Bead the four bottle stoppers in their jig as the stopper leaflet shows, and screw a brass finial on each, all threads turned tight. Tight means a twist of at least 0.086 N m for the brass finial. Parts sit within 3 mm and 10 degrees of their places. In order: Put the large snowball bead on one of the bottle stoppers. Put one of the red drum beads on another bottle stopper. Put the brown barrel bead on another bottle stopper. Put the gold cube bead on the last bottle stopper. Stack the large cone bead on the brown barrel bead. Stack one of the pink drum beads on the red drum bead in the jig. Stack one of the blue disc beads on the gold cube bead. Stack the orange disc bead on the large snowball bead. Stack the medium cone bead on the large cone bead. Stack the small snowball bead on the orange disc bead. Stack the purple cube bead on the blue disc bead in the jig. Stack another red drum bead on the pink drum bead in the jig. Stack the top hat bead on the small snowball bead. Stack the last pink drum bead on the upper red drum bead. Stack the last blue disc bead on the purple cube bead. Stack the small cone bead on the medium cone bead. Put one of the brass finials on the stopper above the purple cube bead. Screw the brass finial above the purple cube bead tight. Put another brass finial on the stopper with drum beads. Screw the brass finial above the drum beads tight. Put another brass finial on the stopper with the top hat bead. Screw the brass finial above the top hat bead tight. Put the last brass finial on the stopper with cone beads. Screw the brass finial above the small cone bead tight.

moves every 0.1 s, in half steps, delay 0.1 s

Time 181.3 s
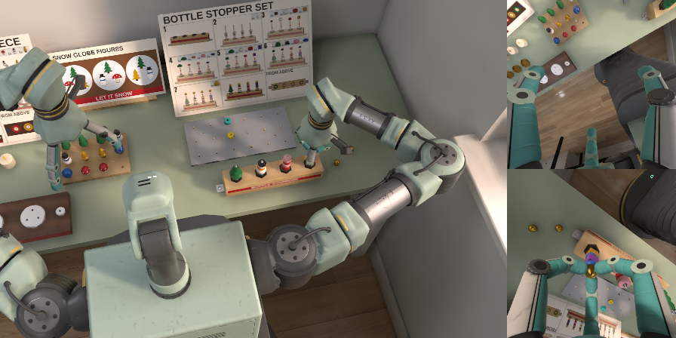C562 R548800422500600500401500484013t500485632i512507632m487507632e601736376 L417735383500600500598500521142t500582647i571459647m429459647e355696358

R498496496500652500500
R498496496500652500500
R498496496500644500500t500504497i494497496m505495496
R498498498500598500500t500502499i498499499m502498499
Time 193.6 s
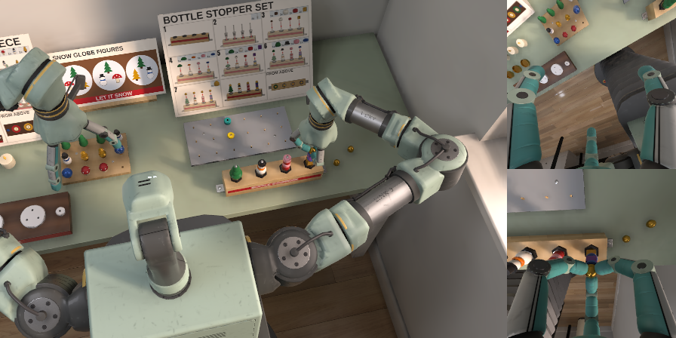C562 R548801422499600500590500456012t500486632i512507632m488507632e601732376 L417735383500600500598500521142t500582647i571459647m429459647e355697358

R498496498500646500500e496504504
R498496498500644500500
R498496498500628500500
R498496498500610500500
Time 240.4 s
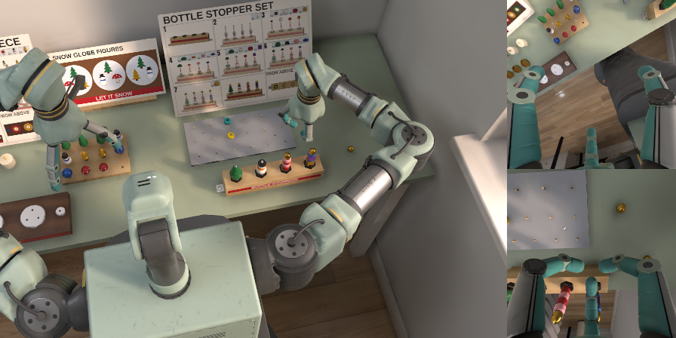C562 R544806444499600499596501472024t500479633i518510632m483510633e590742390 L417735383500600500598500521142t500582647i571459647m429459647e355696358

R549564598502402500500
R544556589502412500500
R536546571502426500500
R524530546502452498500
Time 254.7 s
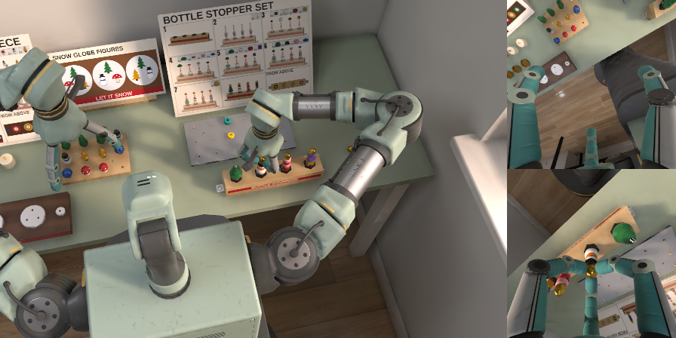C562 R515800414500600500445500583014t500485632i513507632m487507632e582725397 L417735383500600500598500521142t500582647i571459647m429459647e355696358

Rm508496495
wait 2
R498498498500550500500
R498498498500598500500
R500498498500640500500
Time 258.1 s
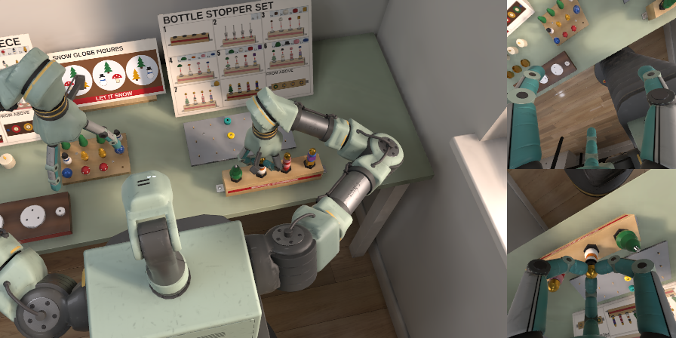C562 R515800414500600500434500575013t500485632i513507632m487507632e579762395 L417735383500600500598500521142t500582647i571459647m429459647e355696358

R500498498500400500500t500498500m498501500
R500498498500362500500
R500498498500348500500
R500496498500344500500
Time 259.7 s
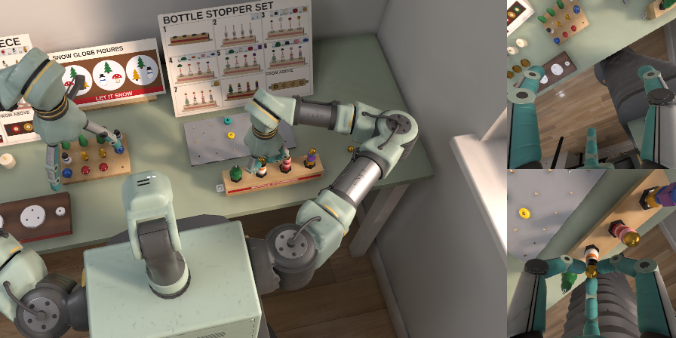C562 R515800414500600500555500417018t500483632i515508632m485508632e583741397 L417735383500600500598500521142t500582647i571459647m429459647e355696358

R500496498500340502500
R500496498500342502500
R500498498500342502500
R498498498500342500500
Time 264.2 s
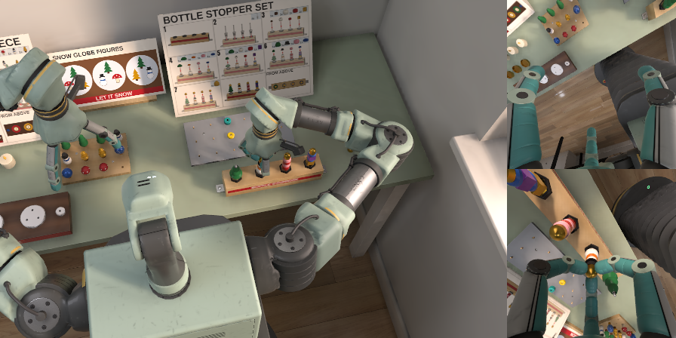C562 R515800414500600500413500450013t500485632i513506632m488507632e582751396 L417735383500600500598500521142t500582647i571459647m429459647e355697358

R500498498500660498500
R500498498500660498500
R498498498500660500500
R498498498500652500500t500504497i494497496m505496497
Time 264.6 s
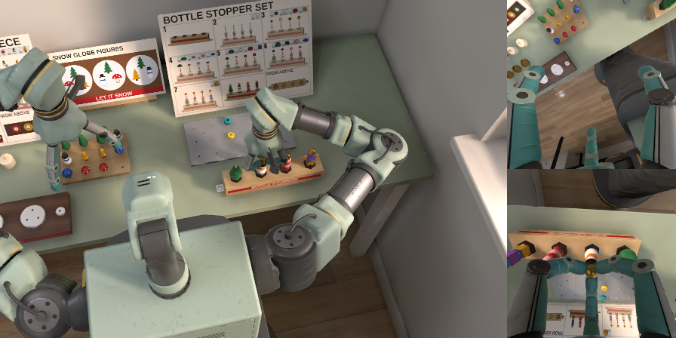C562 R515800414500600500407500536013t500485632i513506632m488507632e581757395 L417735383500600500598500521142t500582647i571459647m429459647e355697358

R500498498500602500500t500501499i498499499m502499499
R500496498500538500500t500499500i501500500m499500500
R500496498500460500500t500498500i502501500m498501500
R500496498500400500500t500498500m498501500
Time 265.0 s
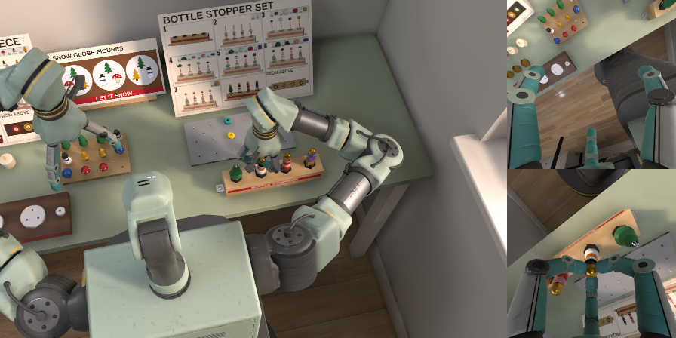C562 R515800414500600500437500578015t500484632i515507632m487508632e579762395 L417735383500600500598500521142t500582647i571459647m429459647e355697358

R500498498500362500500i501501500
R500498498500348500500
R500498496500344500500
R500496496500342500500
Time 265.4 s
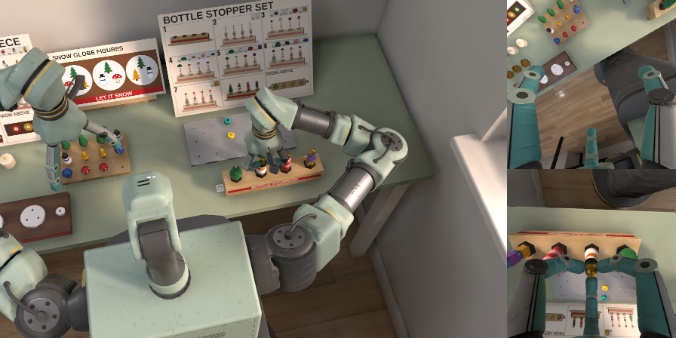C562 R515801414500600500401500517019t500482632i516508632m486508632e581757396 L417735383500600500598500521142t500582647i571459647m429459647e355697358

R500496496500342500500
R500498498500342500500
R500498498500342502500m499501500
R500498498500342502500
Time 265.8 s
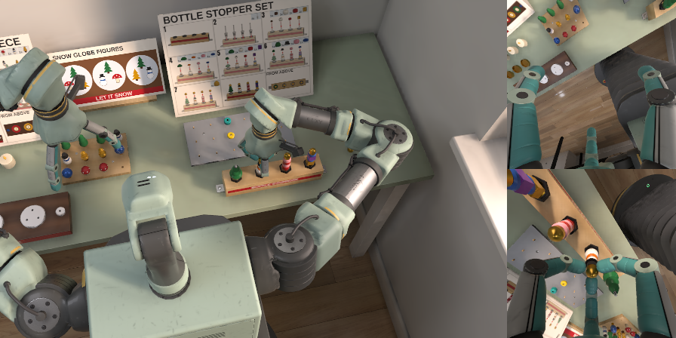C562 R515801414500600500424500435019t500482632i516508632m486508632e582750396 L417735383500600500598500521142t500582647i571459647m429459647e355697358

R500496498500342500500i500501500m499501500
R500496498500342500500m499500500
R500496498500342500500
R500498498500342500500t500499501
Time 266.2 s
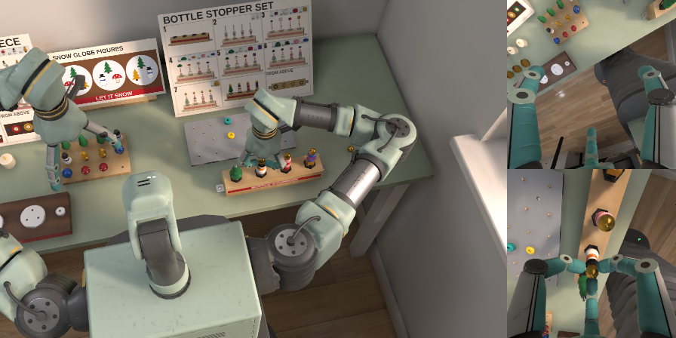C562 R515800414500600500513500401020t500482632i516509632m484509633e583743397 L417735383500600500598500521142t500582647i571459647m429459647e355697358

R500498498500342500500
R500498498500342500500
R500496496500342502500i500501500
R500496498500342502500
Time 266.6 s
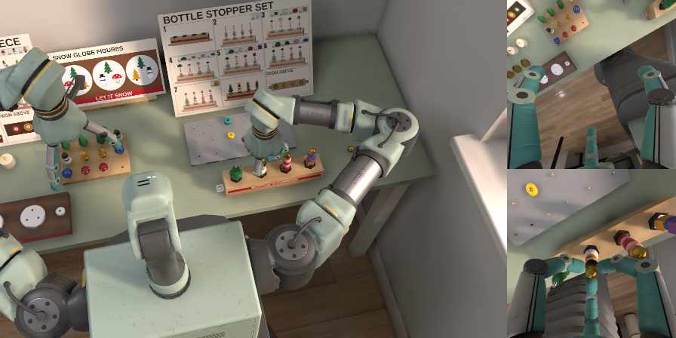C562 R515801414500600500578499438021t500481633i516509632m484509633e583740397 L417735383500600500598500521142t500582647i571459647m429459647e355697358

R500496496500342502500
R500498498500340500500
R500498498500340500500
R498498498500340500500
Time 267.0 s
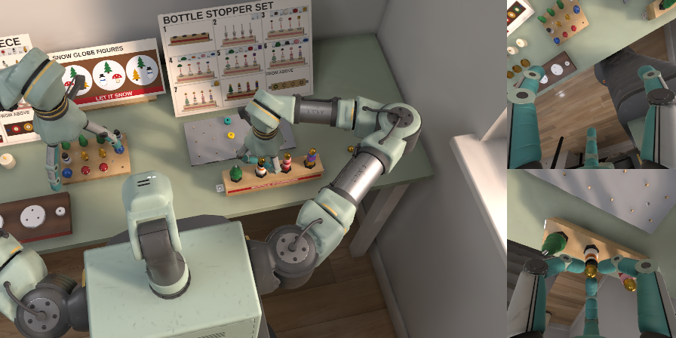C562 R515800414500600500598500521021t500481633i516510632m484509633e583735397 L417735383500600500598500521142t500582647i571459647m429459647e355697358

R500498498500342500500
R500498498500342500500
R500496498500342500500
R500496498500342500500
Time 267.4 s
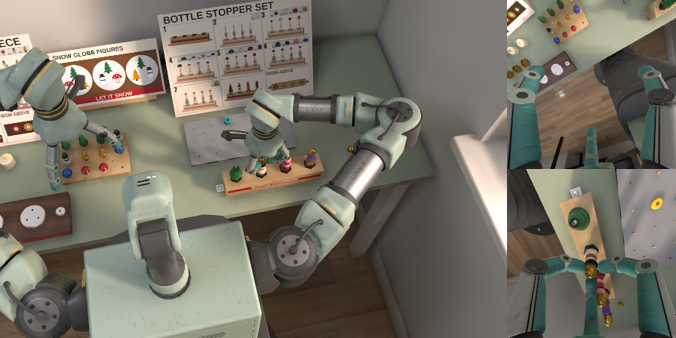C562 R515801414500600500545500589021t500481633i516510632m484509633e582731397 L417735383500600500598500521142t500582647i571459647m429459647e355697358

R500496498500342500500
R498498498500350502500t500505500i497498500m504498500
R498498498500390500500i496497500
R500498496500438500500t500505500m504498500
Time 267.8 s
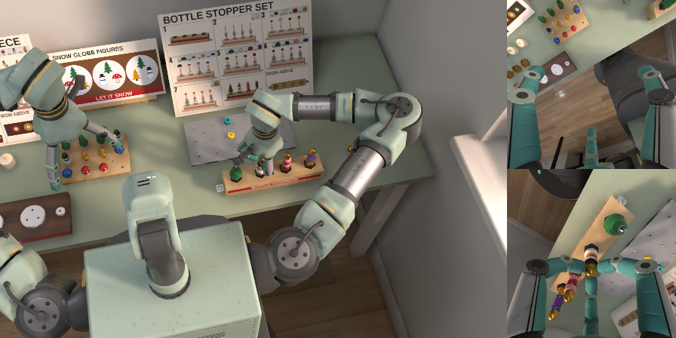C562 R515801414500600500462500593017t500484633i514509632m486508633e582726397 L417735383500600500598500521142t500582647i571459647m429459647e355697358

Rt500500499i500499500m501500500
R500498498t500502497i497498497m504498497
Rt500505496i493496495m507496494
Rt500507496i491495494m509495493
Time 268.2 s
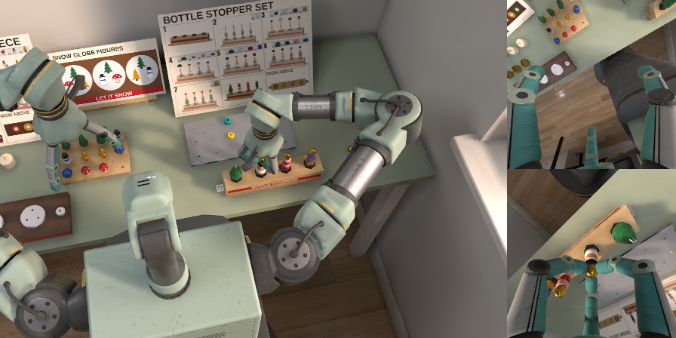C562 R515801414500600500447500585014t500485632i513508632m487508632e581725397 L417735383500600500598500521142t500582647i571459647m429459647e355697358

hold
Rm508495495
hold
hold
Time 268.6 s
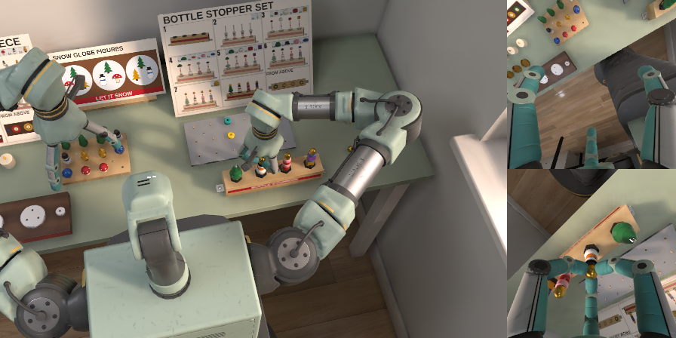C562 R515801414500600500447500585012t500486632i512507632m488507632e581725398 L417735383500600500598500521142t500582647i571459647m429459647e355697358

R500496498500550500500i493495495
R500496498500600500500
R500496498500640500500
R500496496500654500500
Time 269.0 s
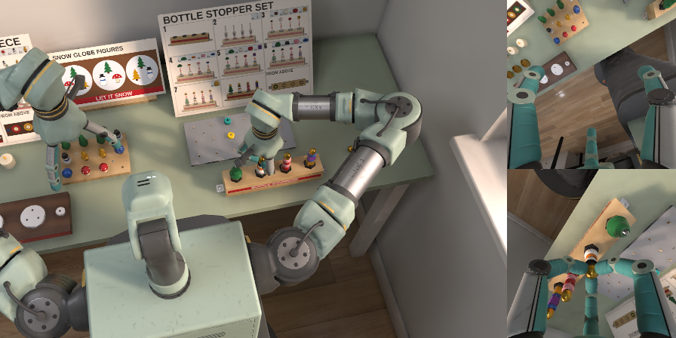C562 R515801414500600500475500597012t500486632i513507632m488507632e582726397 L417735383500600500598500521142t500582647i571459647m429459647e355697358

R500496498500658500500
R500496498500662500500
R500496498500662500500
R500496498500662500500
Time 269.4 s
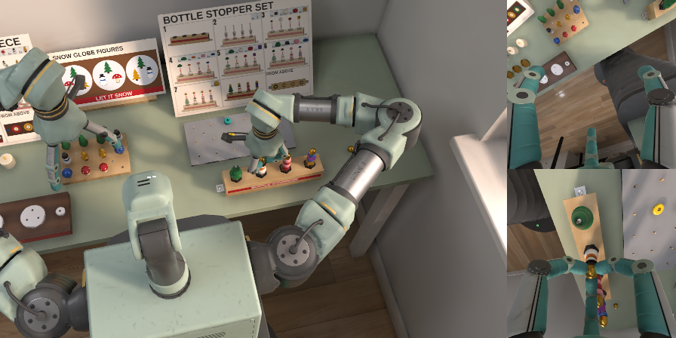C562 R515801414500600499558501581012t500485632i513507632m488507632e582731397 L417735383500600500598500521142t500582647i571459647m429459647e355697358

R498496496500660500500e498522502
R498498496500660498500
R498496498500660498500
R500496498500662498500
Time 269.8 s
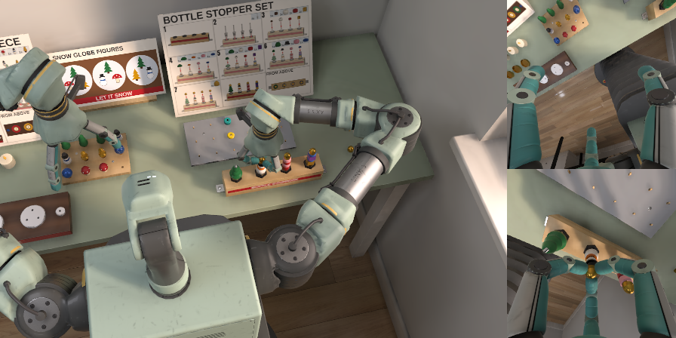C562 R515801414500600499600500506012t500485632i513507632m488507632e583735397 L417735383500600500598500521142t500582647i571459647m429459647e355696358

R500496498502662500500
R500498498502662500500
R500498498502660500500
R500498498500660500500
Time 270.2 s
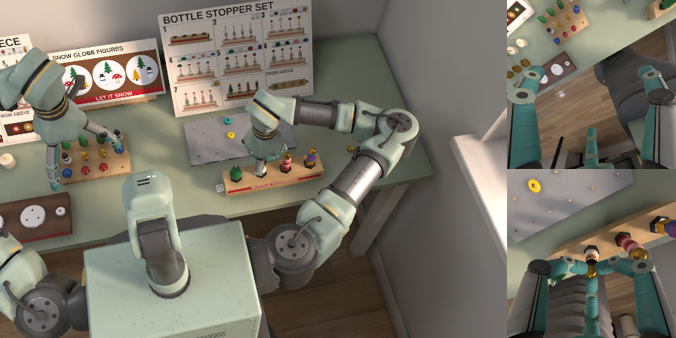C562 R515801414500600500567500425012t500485632i513507632m488507632e583740397 L417735383500600500598500521142t500582647i571459647m429459647e355696358

R500498498500660500500
R500496498500662500500
R500496498500662500500i492497495m506494496
R498496496500662500500
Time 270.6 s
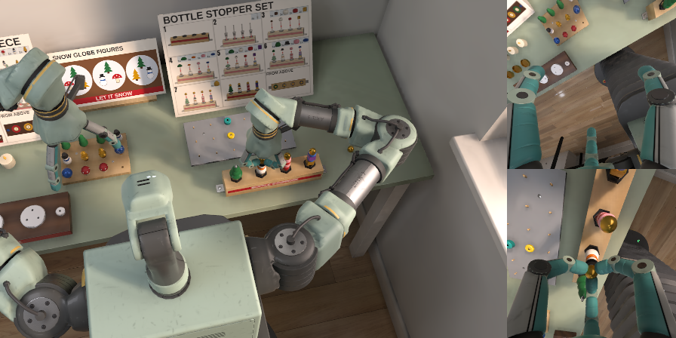C562 R515801414500600500484500401012t500485632i513507632m488507632e583745396 L417735383500600500598500521142t500582647i571459647m429459647e355696358

R498498498500660500500
R500498498500660500500
R500498498500660500500
R500496496498662500500
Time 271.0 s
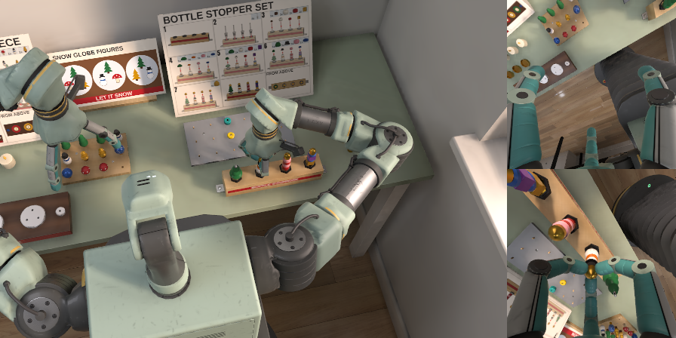C562 R515801414500600500413500451012t500485632i512508631m487506632e582751396 L417735383500600500598500521142t500582647i571459647m429459647e355696358

R500496496498662500500
R500498498498662500500m508496495
R500498498500660498500
R498498498500650498500t500504497i495496496m506497496
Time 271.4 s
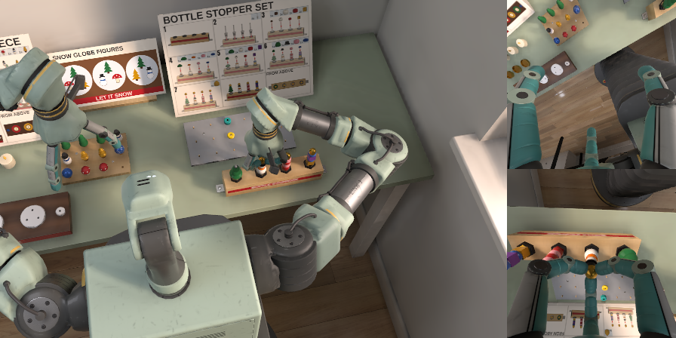C562 R515801414499600500407500538012t500486632i512508631m487506632e581758395 L417735383500600500598500521142t500582647i571459647m429459647e355696358

R498496496500602500500t500501499i498499499m502498499
R500496498500538500500t500499500i500501500m499500500
R500496498500460500500t500498500i501502500m498501500
R500498498500400500500t500497500i502502500m497501500
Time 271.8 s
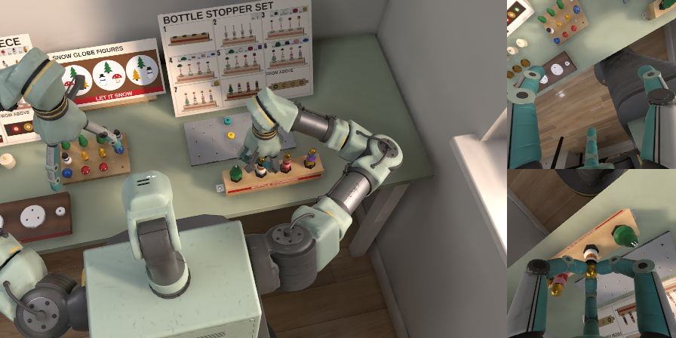C562 R515801414500600500438500578015t500484632i513508632m486507633e579763395 L417735383500600500598500521142t500582647i571459647m429459647e355696358

R500498498500362500500
R500498498500348500500t500499500
R500496498500344500500
R500496498500342500500m500501500
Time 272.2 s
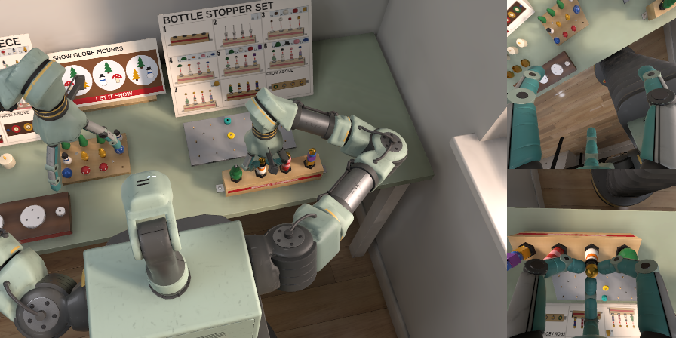C562 R515801414500600500402500518020t500482632i515510632m484508632e581757395 L417735383500600500598500521142t500582647i571459647m429459647e355696358

R500496498500342502500
R500498496500342502500
R500498496500342502500
R500498496500342500500
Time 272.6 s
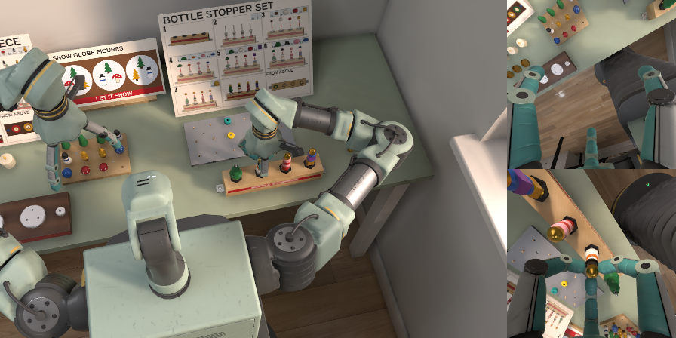C562 R515801414500600500424500436020t500482632i515510632m484509633e582751396 L417735383500600500598500521142t500582647i571459647m429459647e355696358

R500496498500342500500
R500496498500342500500i501500500
R500496498500342500500
R500498498500342500500
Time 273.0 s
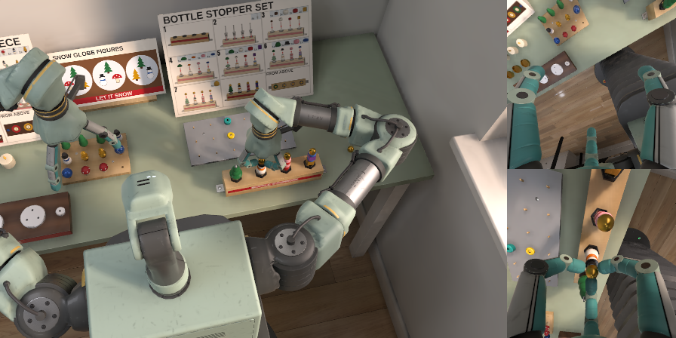C562 R515801414500600499501499400020t500482632i515510632m484509633e583745396 L417735383500600500598500521142t500582647i571459647m429459647e355696358

R500498498500342502500
R500498498500342502500
R500496498500342502500
R500496498502342500500
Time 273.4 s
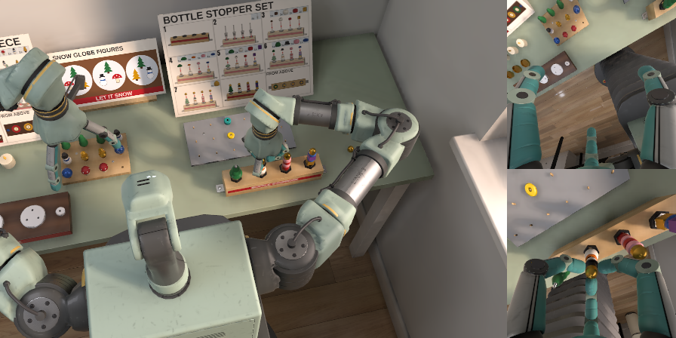C562 R515801414500600499578500437021t500482632i516510632m484509633e583740397 L417735383500600500598500521142t500582647i571459647m429459647e355696358

R500496498502342500500
R500498498500340500500
R498498498500340500500
R498498498500342500500
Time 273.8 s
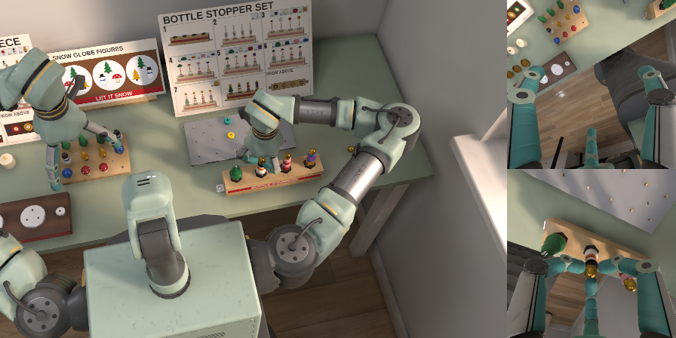C562 R515801414500600500598500520021t500482632i516510632m484509633e583735397 L417735383500600500598500521142t500582647i571459647m429459647e355696358

R500496498500342500500
R500496498500342500500
R500496498500342500500
R500498496500342500500
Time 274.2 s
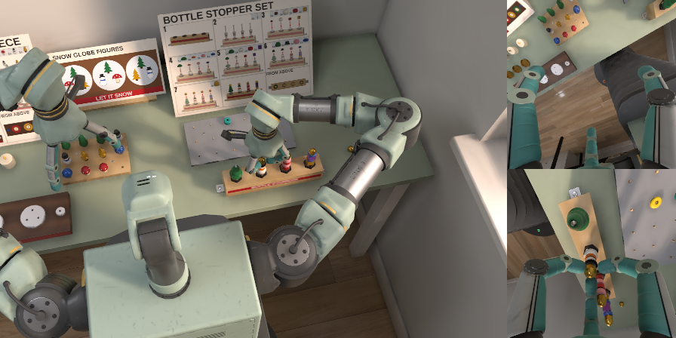C562 R515801414500600500547500588021t500482632i516510632m484509633e582731397 L417735383500600500598500521142t500582647i571459647m429459647e355696358

R500498498500342500500
R500498498500350500500t500504500i497498500m504498500
R500498498500390500500t500505500i496497500
R500496498500438500500t500505500m504498500
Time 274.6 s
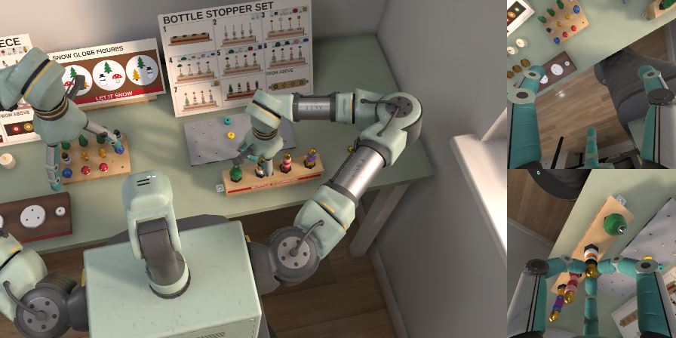C562 R515801414500600500464500593017t500484633i515509632m486508633e582727397 L417735383500600500598500521142t500582647i571459647m429459647e355696358

Rt500499500i500499500m501500500
Rt500502498i497498497m504498497
Rt500505496i493496495m508496494
Rt500507495i491495494m509495493
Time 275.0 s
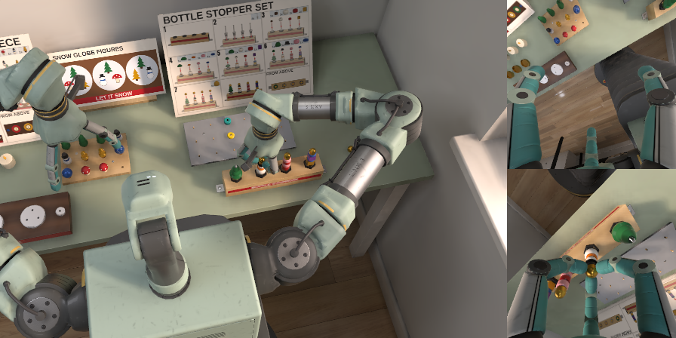C562 R515801414500600500448500585014t500485632i514508632m487507633e581725397 L417735383500600500598500521142t500582647i571459647m429459647e355696358

Rt500506496
Rt500505497m508496495
Ri493495495
hold
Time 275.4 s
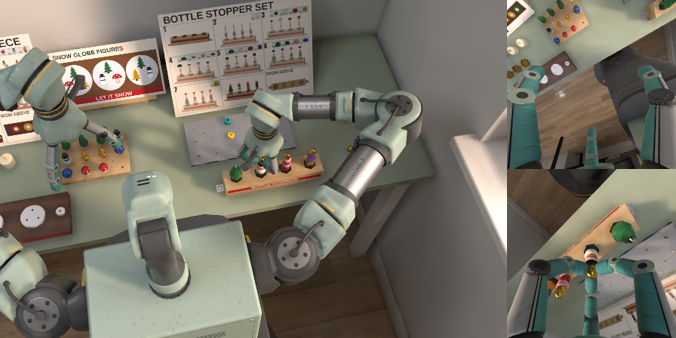C562 R515801414500600500448500585013t500486632i513508632m488506632e581725397 L417735383500600500598500521142t500582647i571459647m429459647e355696358

hold
R500498498500540500500t500509494i488493491m512494491
R500498498500582500500t500512492i483490487m516491487
R500498498500616500500i483490486m517491487
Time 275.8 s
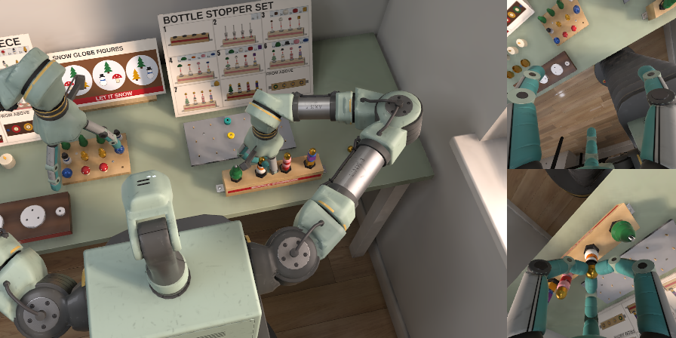C562 R515801414500600500456500590012t500486631i513507631m488506631e581725397 L417735383500600500598500521142t500582647i571459647m429459647e355696358

R498496498500628500500t500512492m516491487
R498496498500632500500
R498496498500632500500
R500496498500632500500m515492488
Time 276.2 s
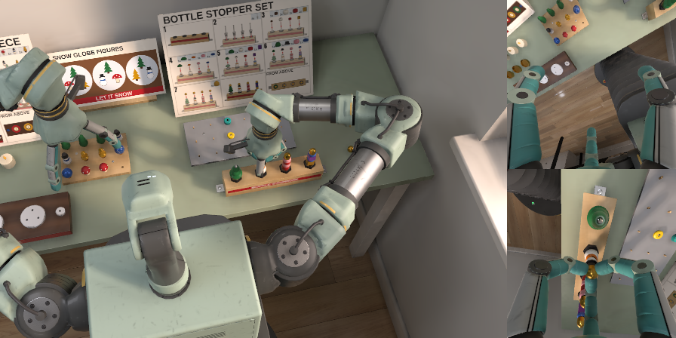C562 R515801414500600499524501597011t500486631i513507631m489506631e582729397 L417735383500600500598500521142t500582647i571459647m429459647e355696358

R500496498500632500500e502516500
R500496498500634500500
R500496498500632498500
R500496498500620498500
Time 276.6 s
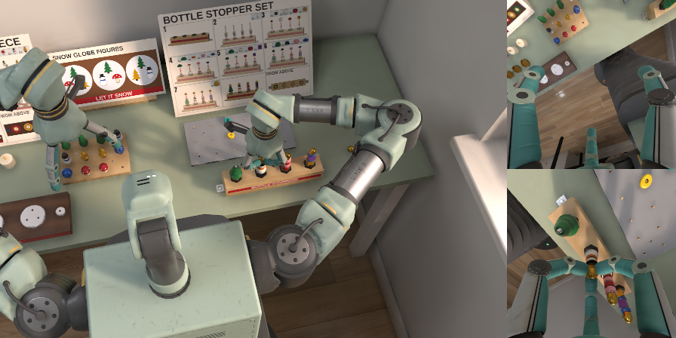C562 R515801414500600499583501555011t500486631i513507631m489506631e583732397 L417735383500600500598500521142t500582647i571459647m429459647e355696358

R500496498502606498500
R500496498502594500500
R500496498502590500500
R500496498500588500500
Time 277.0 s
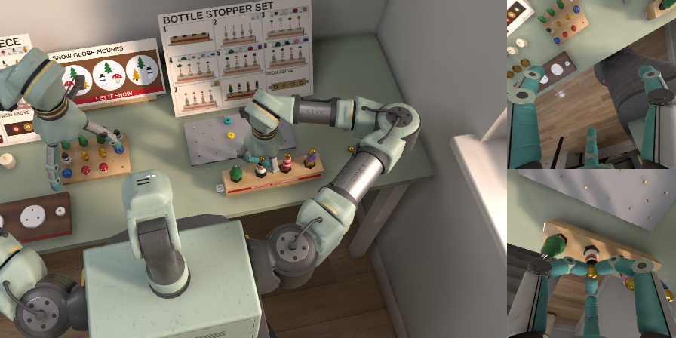C562 R515801414500600500600500499011t500486631i513507631m489506631e583735397 L417735383500600500598500521142t500582647i571459647m429459647e355696358

R500496496500588500500
R500496496500588500500
R500496496500588500500i481494485m513489488
R500496496500588500500t500510493i482496487m511489490
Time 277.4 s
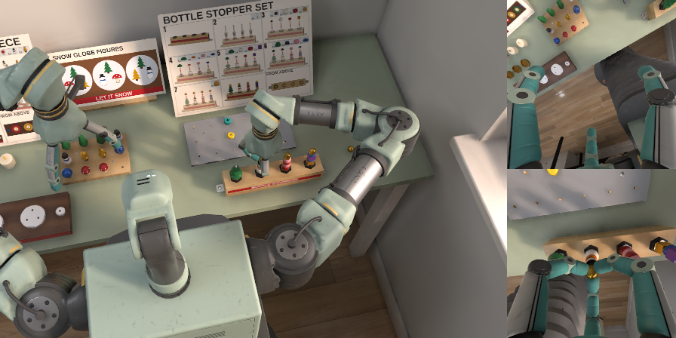C562 R515801414500600500588500452011t500487631i514504631m491508631e583738397 L417735383500600500598500521142t500582647i571459647m429459647e355696358

R500496498500588500500t500507495i486498491m507490493
R500496498500588498500
R500496498500588500500t500508495
R500496498500588500500t500509494i484497490m510489492
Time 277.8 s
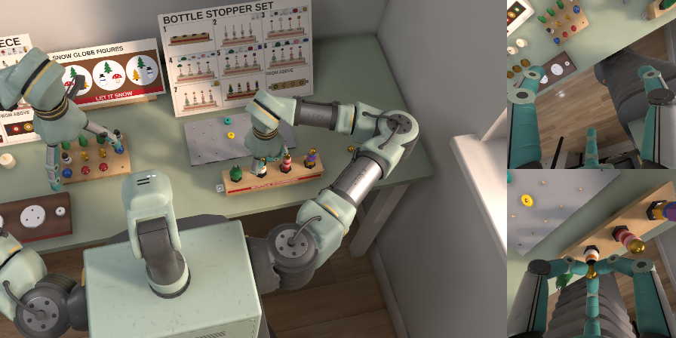C562 R515801414500600500555500417011t500486631i513505631m490508631e583741396 L417735383500600500598500521142t500582647i571459647m429459647e355696358

R500496498500586500500t500511493i482496488m511488490
R500498498500498500500t500512492i480496487m513486488
Ri481497487
Rm512485488
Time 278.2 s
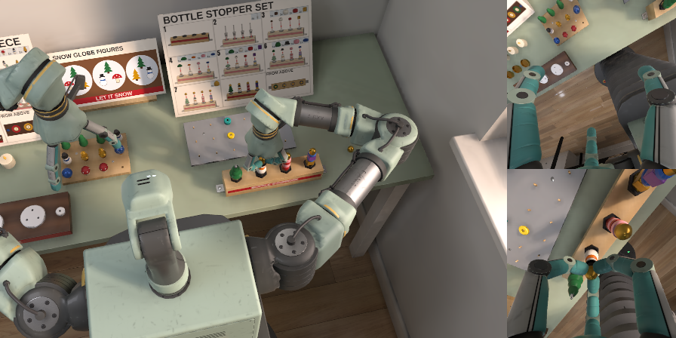C562 R515801414500600500529500404011t500487631i513504630m490509631e583744396 L417735383500600500598500521142t500582647i571459647m429459647e355696358

Ri481498487
hold
Rt500511492i484495489m513489489
Rt500505497i492498496m506494496
Rt500499500i500499500m501500500
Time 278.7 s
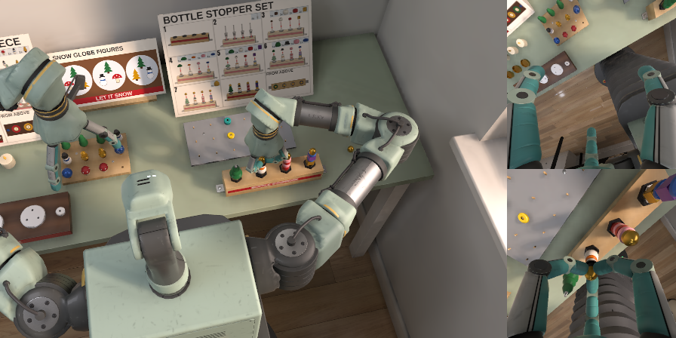C562 R515801414500600500540500408011t500486631i512504630m489508631e583743396 L417735383500600500598500521142t500582647i571459647m429459647e355696358

Rt500498500i501501500m499500500
Rt500497500i502502500m498500500
Rt500497499i502502499m497501499
Rt500497499i502502499
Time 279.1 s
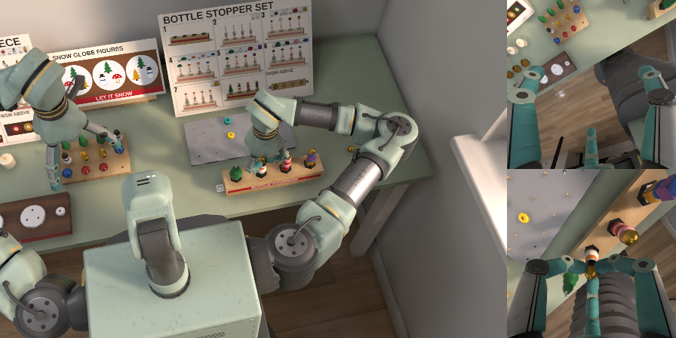C562 R515801414500600500540500408017t500483632i515506631m487509632e583743396 L417735383500600500598500521142t500582647i571459647m429459647e355696358

Ri502501500m498501500
Rt500499500i501501500
hold
hold
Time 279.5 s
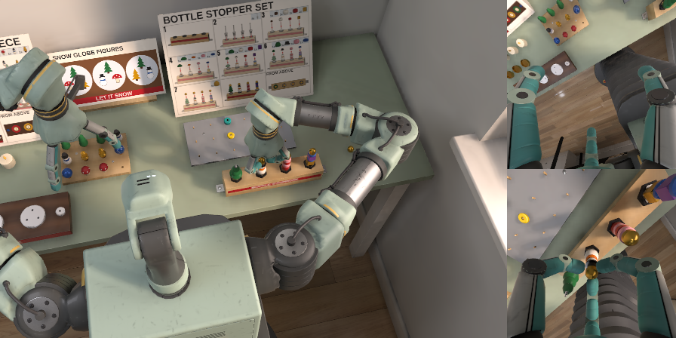C562 R515801414500600500540500408021t500481631i517507630m485510632e583743396 L417735383500600500598500521142t500582647i571459647m429459647e355696358

R500480498t500500501i500501501m499500500
R504460500i500502502m498500501
R525442506
R550436516502496500500i500502501
R574450524502476498500
